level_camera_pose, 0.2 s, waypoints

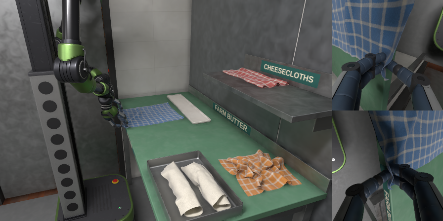R -251 584 1177, 59 79 19, 75 -62 24, 0, tips 0 -3 145, 12 10 147, -12 10 147. L -321 585 1398, 59 79 19, -74 62 -25, 0, tips 0 4 145, 12 -11 147, -12 -11 147. Base. Camera 1393, 0 39 92, 100 1 0
R437646544559579519575438524000t500500500i500500500m500500500 L420646599559579519426562475000t500500500i500500500m500500500 B500500500

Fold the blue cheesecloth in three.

R436636544558579519575439525000t500508496i500491497m500491497 L419636599558579519425561475000t500493497i500509497m500509497 B500501500
